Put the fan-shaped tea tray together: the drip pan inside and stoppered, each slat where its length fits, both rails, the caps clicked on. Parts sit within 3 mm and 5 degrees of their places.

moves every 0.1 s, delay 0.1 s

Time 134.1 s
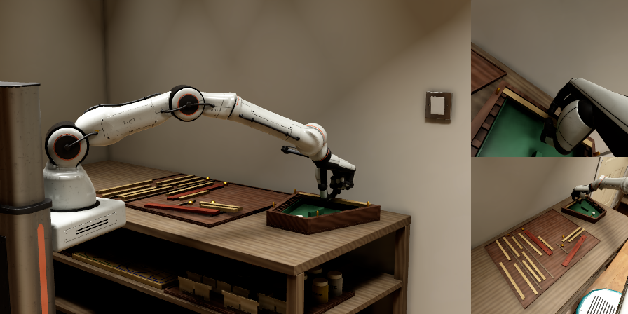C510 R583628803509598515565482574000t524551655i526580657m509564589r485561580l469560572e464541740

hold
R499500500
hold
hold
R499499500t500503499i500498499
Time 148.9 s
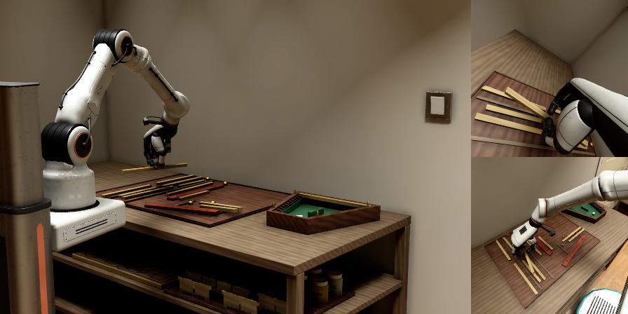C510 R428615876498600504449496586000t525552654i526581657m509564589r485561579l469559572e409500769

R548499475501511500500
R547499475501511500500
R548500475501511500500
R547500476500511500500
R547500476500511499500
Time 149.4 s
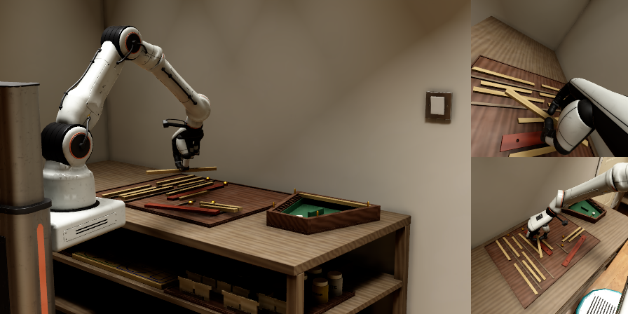C510 R454615863497600506468493595000t525552654i526581657m509564589r485561579l469559572e417498761

R547499476501511499500
R547499475501511500500
R547499476501511500500
R547499476501511499500
R547500475501511499500
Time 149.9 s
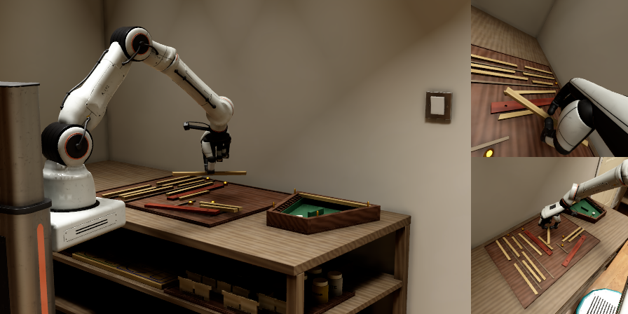C510 R480615850498600509489491599000t525552654i526581657m509564589r485561579l469559572e425499755

R546499476501511499500
R546499476501511499500
R546499476501511499500
R546500476501512499500
R546499477501512499500
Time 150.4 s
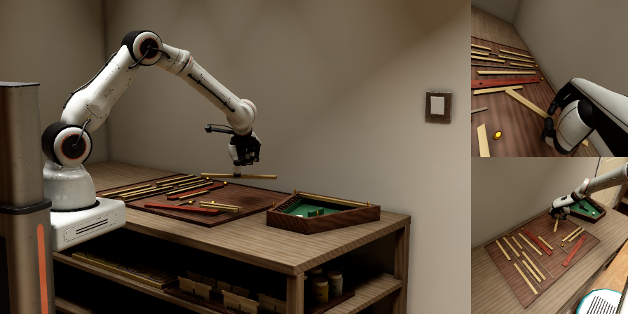C510 R506615836500599511510489599000t525552654i526581657m509564589r485561579l469559572e433502750

R545499477501511499500
R546499476501511498500
R546499476501511498500
R547499476501511498500
R546499476501512499500
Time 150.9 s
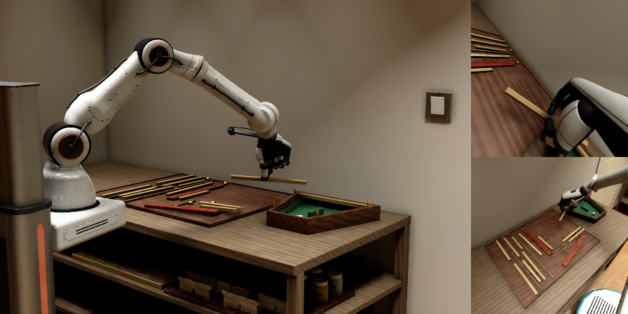C510 R532615824503599513531487594000t525552654i526581657m509564589r485561579l469559572e442508745

R546499477501512499500
R546499477501511498500
R546499477501511498500
R545498477501512498500
R546498477501512497500
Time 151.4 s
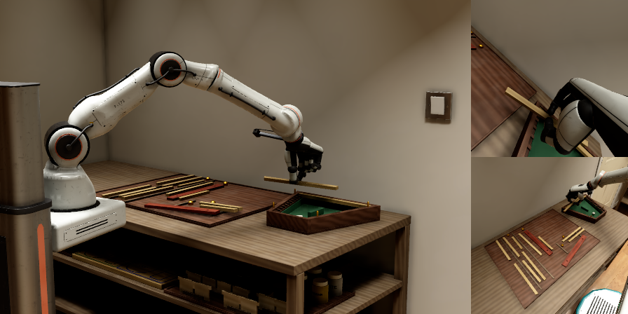C510 R558616810506599514550485585000t525552654i526581657m509564589r485561579l469559572e452517741

R542500479501511497500
R535502483500509498500
R525506488500506498500
R514510494500504498500
R505511498
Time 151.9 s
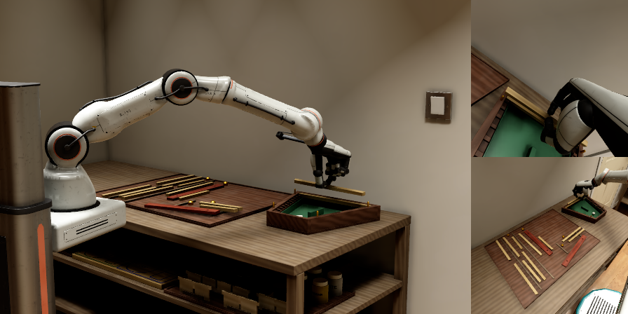C510 R579617800509599514564483575000t525552654i526581657m509564589r485561579l469559572e460530738

R501507501
R498503501
hold
hold
hold
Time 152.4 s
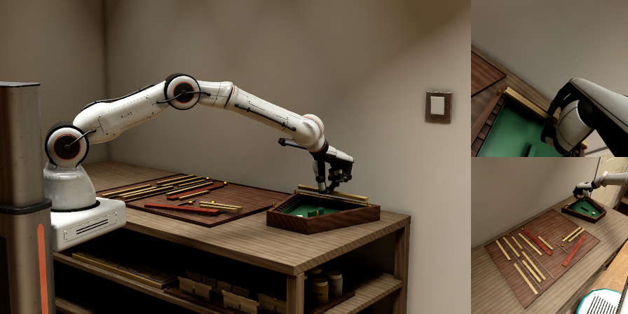C510 R581621799511598514565483574000t525552654i526581657m509564589r485561579l469559572e461532738

R499499500
hold
hold
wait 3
R497498500
hold
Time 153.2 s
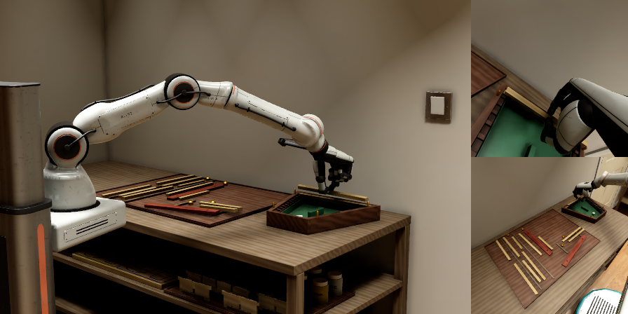C510 R581621799511598513565483574000t525552654i526581657m509564589r485561579l469559572e461532738

hold
hold
R498502500
R498506500501499500500
R498507500
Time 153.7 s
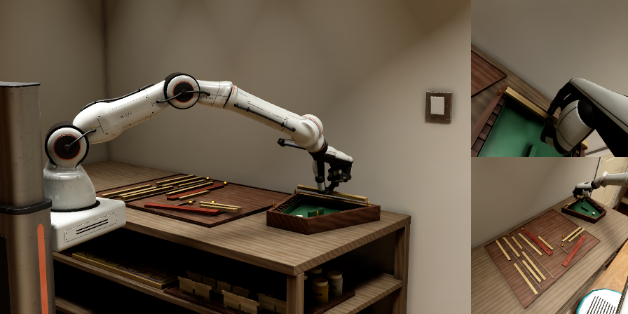C510 R581622799511598513565483574000t525552654i526581657m509564589r485561579l469559572e461532738

R499506500500499500500
R498507500
R498509500
R498507500
R499503500
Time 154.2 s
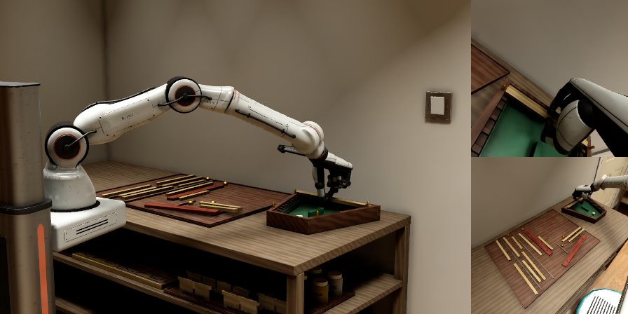C510 R580627800511598514564483575000t525552654i526581657m509564589r485561579l469559572e462534738

hold
hold
hold
hold
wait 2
R498499498
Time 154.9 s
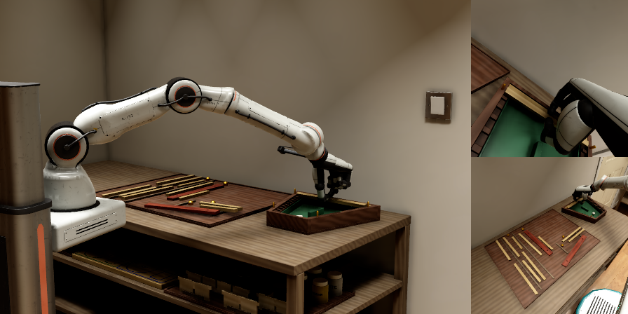C510 R581628800511598514564482575000t525552654i526581657m509564589r485561579l469559572e462535738

R498499497500501500500
R498499497
R497499497
R497499497
hold
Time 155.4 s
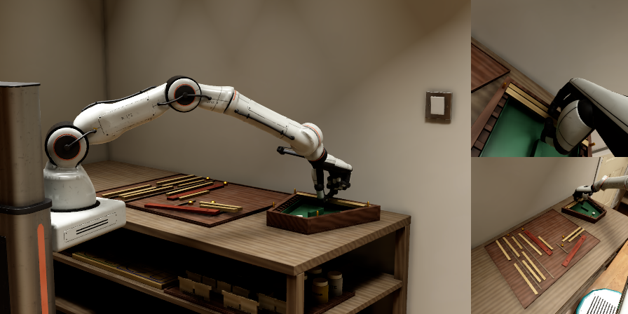C510 R580628799511598514564483574000t525552654i526581657m509564589r485561579l469559572e462534738

R498499499
hold
R499500500
hold
R499500500
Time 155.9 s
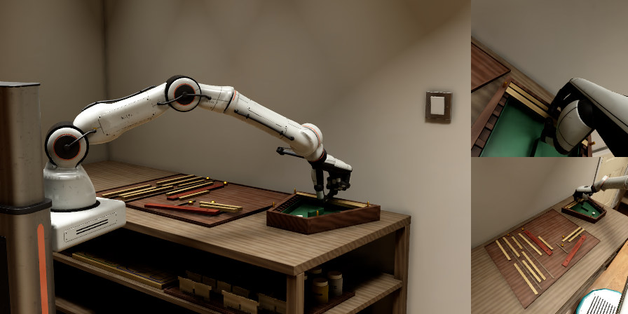C510 R580628798511598514564482574000t525552654i526581657m509564589r485561579l469559572e462534738

R499500500
hold
hold
hold
Rt500502499i500497499
Rt501500500i500499500
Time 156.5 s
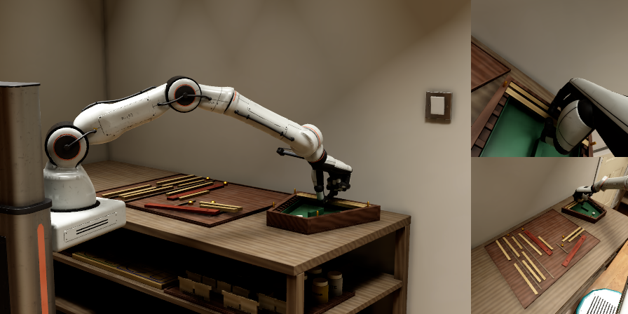C510 R580629798511598514564483574000t525552654i526581657m509564589r485561579l469559572e462534738

Rt500499500i500501500
Rt500498500i500502500
Rt500497500i500503500
Rt500497500i500503500
Ri500503500m500498507r501497504l501498505
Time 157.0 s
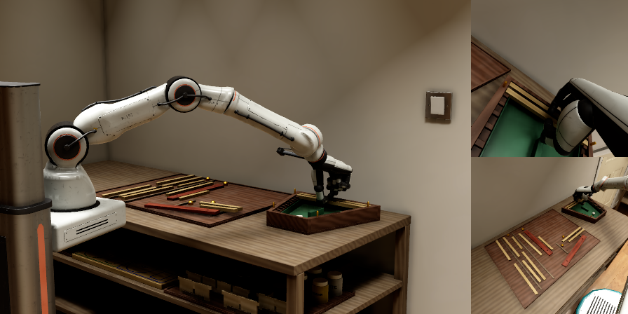C510 R580629798511598514564482574003t525549655i526584657m509564589r485561579l469559572e462534738

Rm500497510r500498505l500498504
Rm500498511r500497509l501497508
Rm500500508r500500506l500499505
R498496500m500500503r500500505l500500504
R496491501500499500500m500500503r500500503l501500502
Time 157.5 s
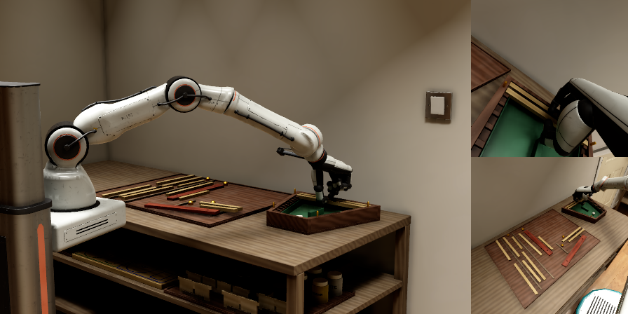C510 R580629798511598514564483574005t525548654i526586657m509562602r486558589l469556580e462534738

R490483505500497500500r500500503l501500502
R482476511500493501500m500501503r500500502l501500502
R471475519499489501500r500499502l501500502
R463482524498486501500
R458490527498485501500r500499501l500499501
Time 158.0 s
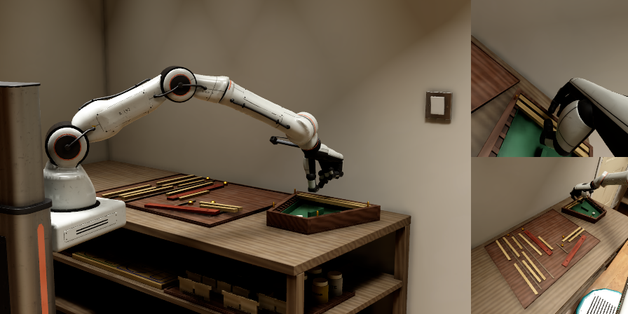C510 R571619805509599514555483582005t525548654i526586657m509562605r486558593l470556584e458527739

R456496529499484502500r500500501
R456498529499484502500
R456499529498483502500
R456499529498483501500l501500500
R455500529498483502500
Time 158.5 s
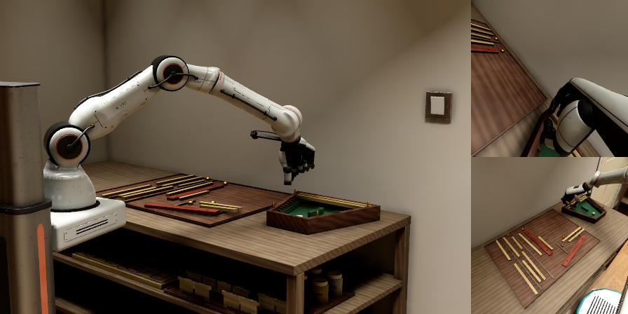C510 R547618821504599513528487595005t525548654i526586657m509562605r486557594l469555584e452519744

R456499529499484502500
R456498529499484501500
R456499528498483501500
R456499529498483501500
R456500529498484501500
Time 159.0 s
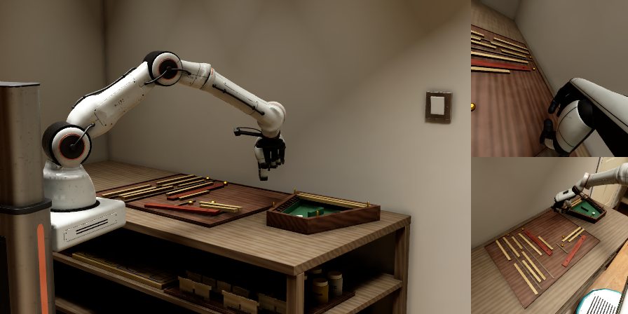C510 R526618835500600510501490600005t525548654i526586657m509562605r486557594l470555584e447516752

R455499530498483501500
R457499529499484501500
R456499529499484500500
R456499528499484500500
R456499529499484500500
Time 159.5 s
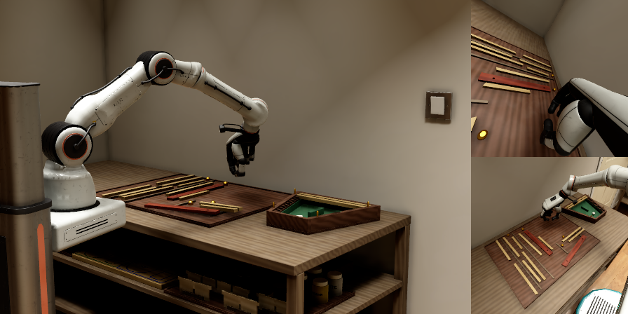C510 R500618853498600506468494594005t525548654i526586657m509562605r486557594l470555584e441516761

R457500528498484500500
R457499529498484500500
R457499528499484500500
R457501528499484500500
R458507528499485500500
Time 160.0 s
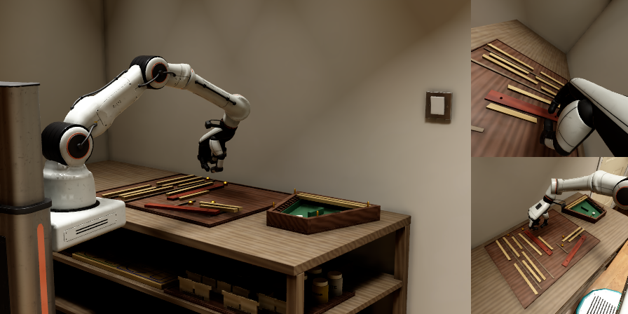C510 R476618869499600502440497580005t525548654i526586657m509562605r486557594l470555584e435520772

R459515527499485499500
R465522522499487499500
R474526516500491500500
R485524509501495501500
R494517503501498501500
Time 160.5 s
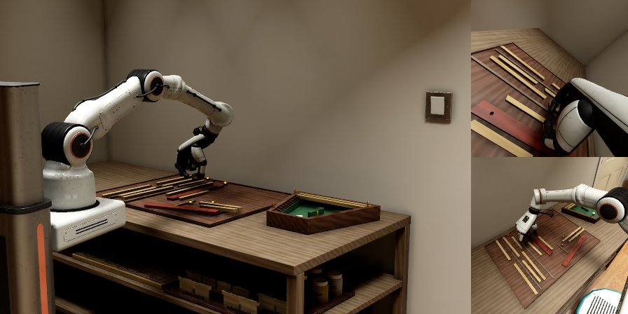C510 R458629881500600499423500564005t525548654i526586657m509562605r486557594l470555584e430531784

R499508500
R500502499
hold
hold
hold
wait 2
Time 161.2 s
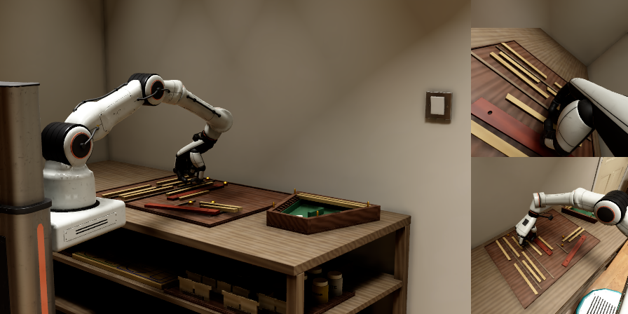C510 R458632882499600500423499564005t525548654i526586657m509562605r486557594l470555584e430534785

hold
R501500498
hold
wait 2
R499502499500500499500
R500506499
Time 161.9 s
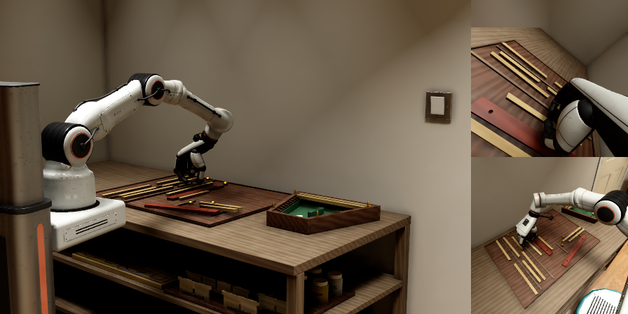C510 R458632881499600500423499564005t525548654i526586657m509562605r486557594l470555584e430534785

R500508499
R500507499
R500505499
R500503499
hold
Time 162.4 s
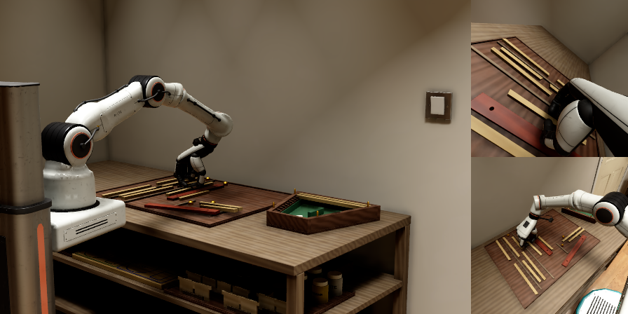C510 R458637881500600500423500564005t525548654i526586657m509562605r486557594l470555584e431536786

hold
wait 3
R499498499t500505500i500494499
hold
Ri500495500
Rt500503500i501495500
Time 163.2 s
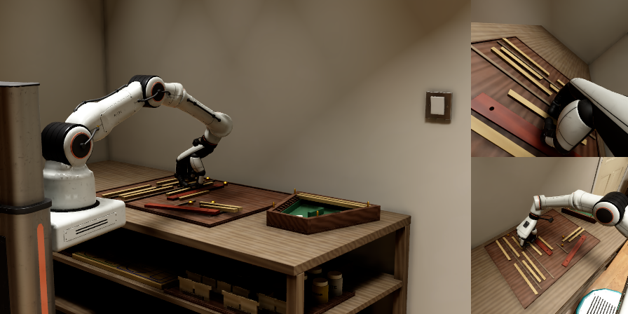C510 R458637881500600500423500564000t525552655i526581657m509562605r486557594l470555584e430536786

Rt500499499i500498499r500500499
Rt500502498i500497497m500500496r500500497l500501497
Rt500503498i500496497r500500496l501500496
Rt501505498i501496498m500500495r500500496l501501496
Rm500500495r500500496l501501496
Rr500500496
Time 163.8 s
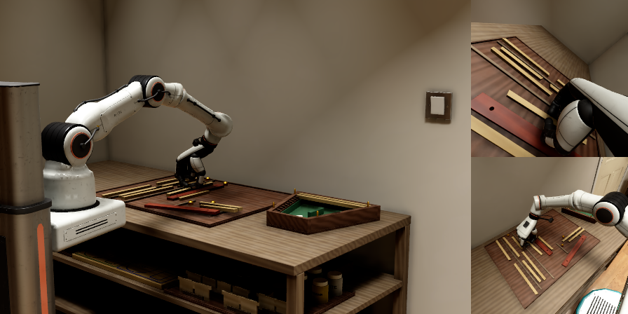C510 R458637881500600500423500564000t525551654i526580656m509562600r486557589l470556580e430536786

Rt500505498m500500496r500501496l500501497
Rm500500496r500501496l500501497
R499498499
R499495499m500500496r499501496l500501497
R500490499m500500496l500501497
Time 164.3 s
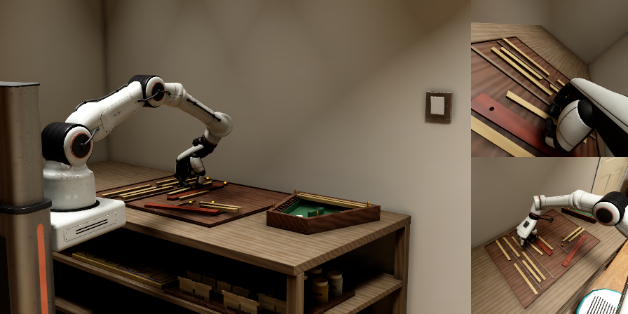C510 R458636881500600500423500564000t524551655i526581656m509562594r486558584l470558575e430536786

R504483496500501500500
R509476492500504500500t501505498m500501497r500502498
R519472485500507500500
R528471479501511501500
R535473474501514502500
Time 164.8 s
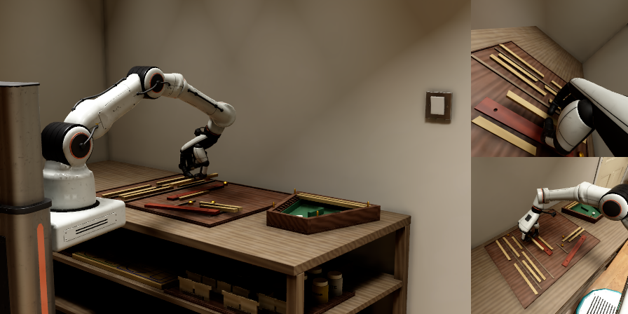C510 R464625877500600501428500569000t525551655i526581657m509563589r486560580l469559573e431529782

R538476472501514501500
R540482471501515501500
R541487469501516501500
R541493469501516501500
R541497469501516500500
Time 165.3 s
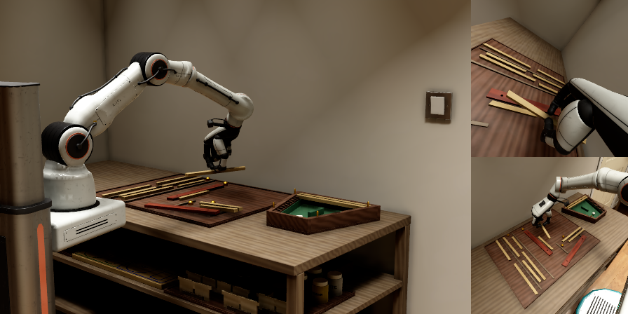C510 R485615862498600504451496587000t525551655i526581657m509564589r486560580l469559573e436517769

R541500469501516500500
R541499469502516500500
R541499469502516500500
R541499469501516499500
R541499469501516499500
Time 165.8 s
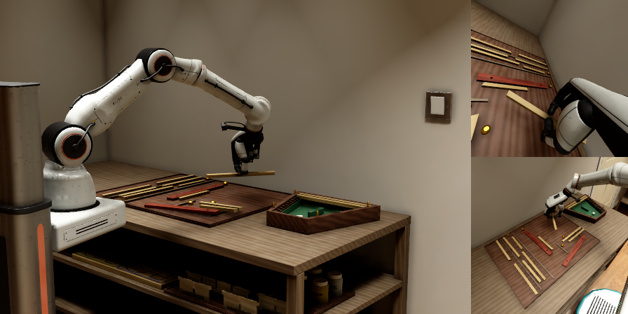C510 R508615845498600507480492598000t525551655i526581657m509564589r486560580l469559573e441514758

R540499470502516499500
R540499470502516499500
R541499469501517499500
R541499470501517499500
R540499470501516498500
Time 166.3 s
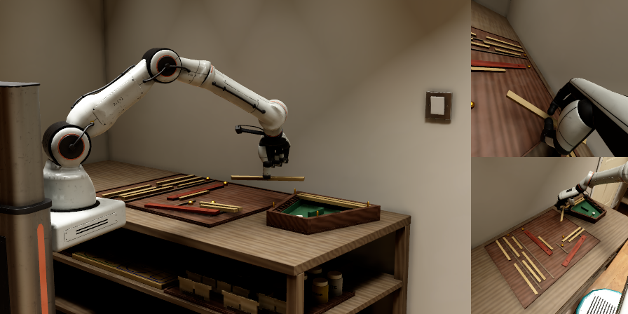C510 R531615828500599511511490599000t525551655i526581657m509564589r486560580l469559573e446514749

R541499470501516498500
R540499470502516498500
R540499470502516498500
R540498470501516498500
R541498471501517498500
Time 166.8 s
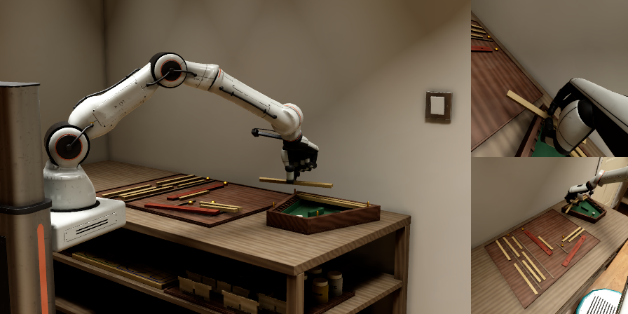C510 R554615812505599513540486590000t525551655i526581657m509564589r486560580l469559573e451517742

R539500472501516497500
R537502473501515497500
R532505477501513498500
R524510483500510498500
R514514490500506498500
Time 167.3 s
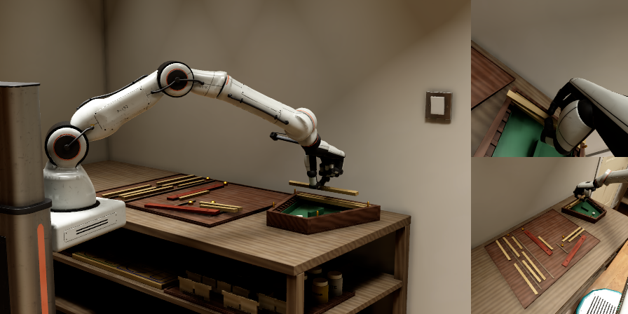C510 R575617797509599513563484576000t525551655i526581657m509564589r486560580l469559573e457523737

R505513497
R500508500500501498500
hold
hold
R499499500
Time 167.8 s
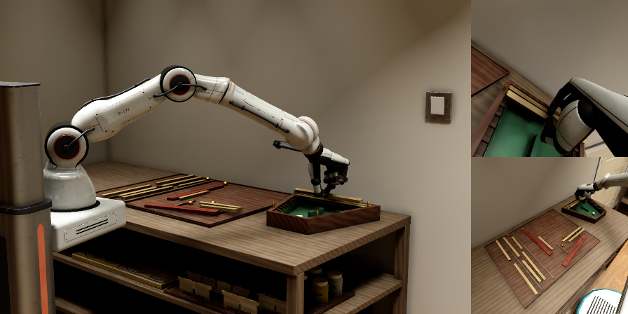C510 R577623795512598513566482573000t525551655i526581657m509564589r486560580l469559573e459526737

hold
hold
hold
hold
hold
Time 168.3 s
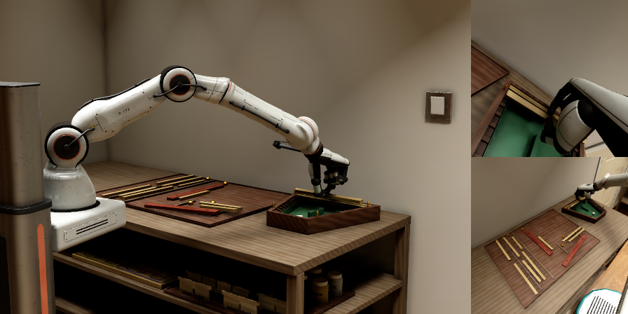C510 R577623795512598513566482573000t525551655i526581657m509564589r486560580l469559573e459526737

R497498501
hold
hold
hold
R499502499
R499505499500501500500
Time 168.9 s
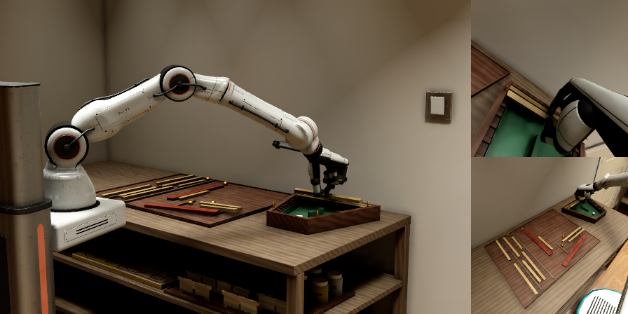C510 R577623796512598513566482573000t525551655i526581657m509564589r486560580l469559573e458526737

R498508500499502500500
R498509500
R498507500
R499503499500500499500
R499500500
